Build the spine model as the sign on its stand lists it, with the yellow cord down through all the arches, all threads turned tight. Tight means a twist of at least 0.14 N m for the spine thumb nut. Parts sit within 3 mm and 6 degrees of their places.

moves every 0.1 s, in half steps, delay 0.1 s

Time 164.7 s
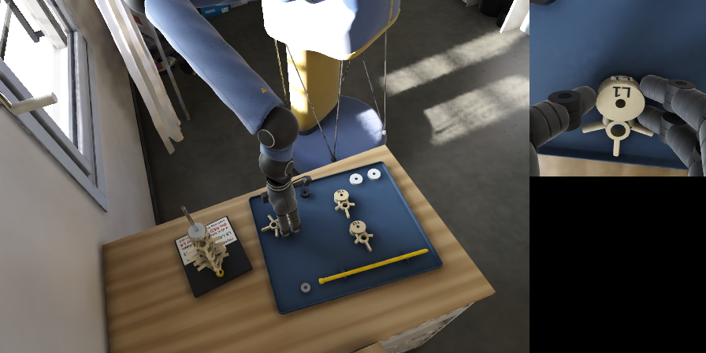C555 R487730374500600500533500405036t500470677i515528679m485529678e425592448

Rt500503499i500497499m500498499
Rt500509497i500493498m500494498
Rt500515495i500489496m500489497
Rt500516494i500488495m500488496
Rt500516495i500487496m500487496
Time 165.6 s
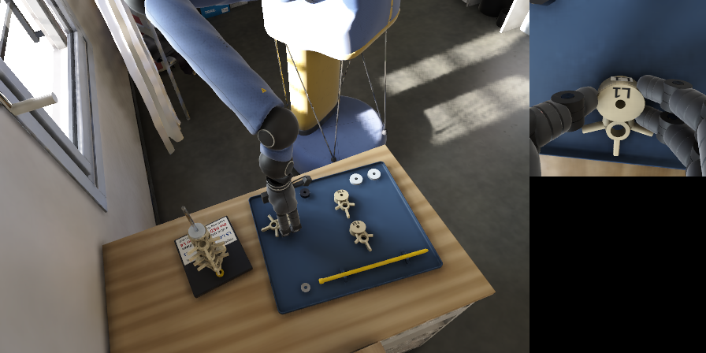C555 R487728374500600500533500405033t500472676i515526678m485528678e425591449

R493418498500492500500
R487396489500482500500
R475384478500466500500
R463384471500450500500
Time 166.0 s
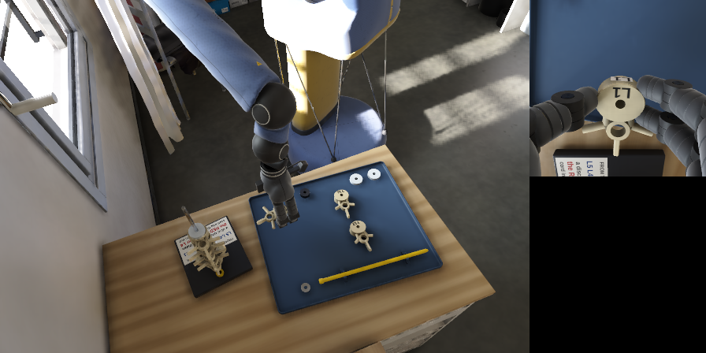C555 R484707371500600500546500411033t500472676i515526678m485528678e425581455

R457386464500442500500
R454386461501442502500e535434513
R456386460501440502500e542430509
R456388462500440500500e548432508
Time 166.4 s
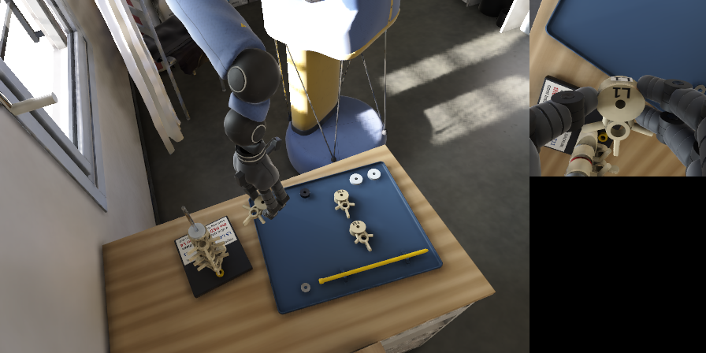C555 R474683362500600500580500441033t500472676i515526678m485528678e432566460

R454388463500440500500
R454388463500440500500
R454386461499440502500
R449392460499438502500
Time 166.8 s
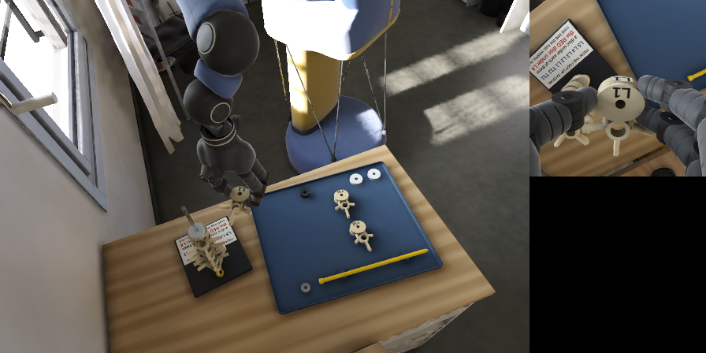C555 R464658352500600500598500482033t500472676i515526678m485528678e445550462

R441410458498436501500
R432434457500438500500
R427466460501444502500
R430490463499452502500
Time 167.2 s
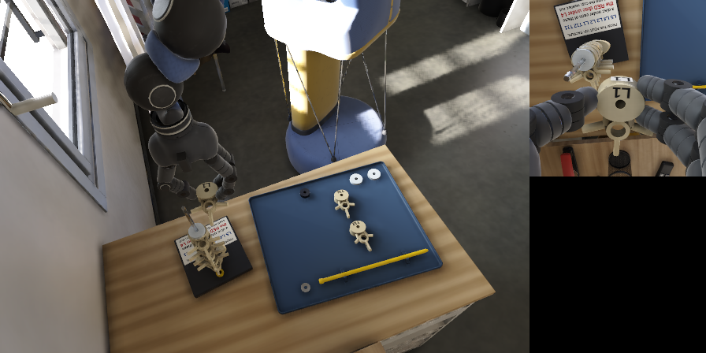C555 R449644343500600501596499528033t500472676i515526678m485528678e460542457

R443502474498464501500
R461504486498478501500
R481502497496490501500
hold
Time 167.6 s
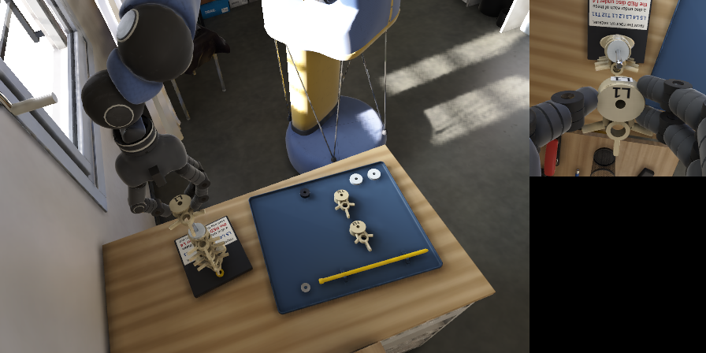C555 R440645338500600500589499546033t500472676i515526678m485528678e462543453

hold
R502496501501500502500
R501498502
hold
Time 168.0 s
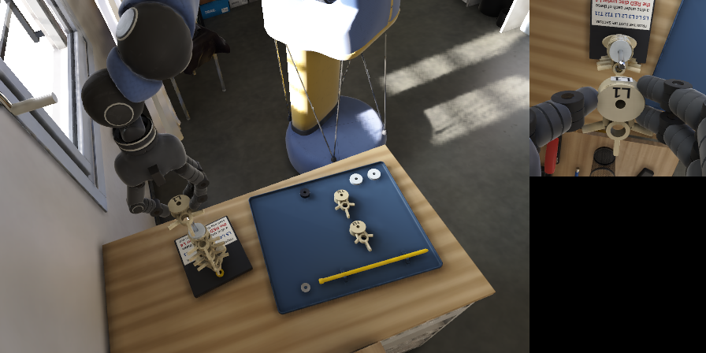C555 R440645338500600500589500546033t500472676i515526678m485528678e463543453

hold
hold
hold
R501496504
R501496504
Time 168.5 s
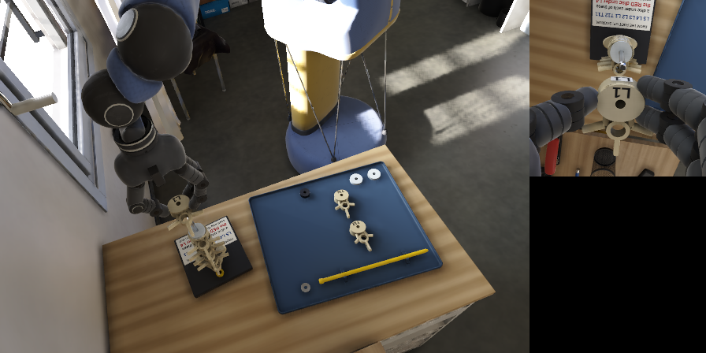C555 R440645338500600500589500546033t500472676i515526678m485528678e463543453

hold
hold
R493504519498500499500
R486514531497500497500
R487520528e470510512
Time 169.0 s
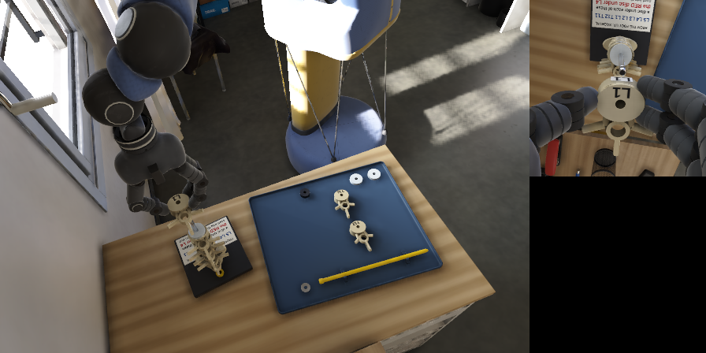C555 R439647341501600499589500546033t500472676i515526678m485528678e458543457

R493520519
R498518509
R501514504
hold
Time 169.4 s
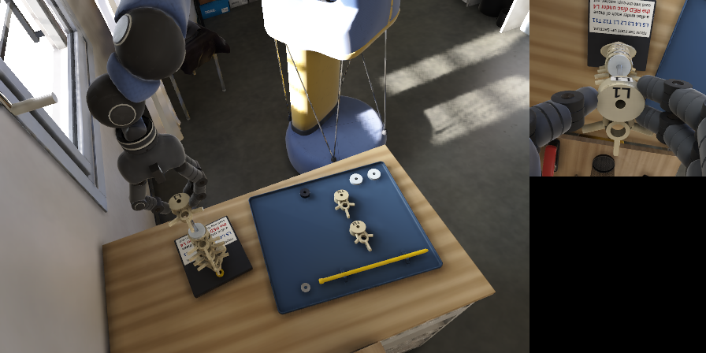C555 R438652343501600499589499546033t500472676i515526678m485528678e455544458

hold
hold
hold
R497506505495500497500
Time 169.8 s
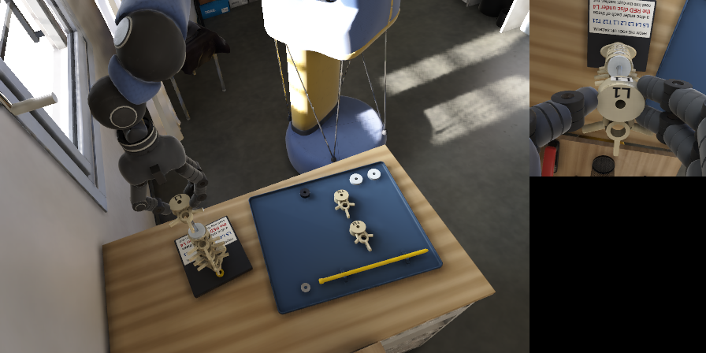C555 R438652343501600499589499546033t500472676i515526678m485528678e455544459

R497516505493500496500
R497518505
R499516504
hold
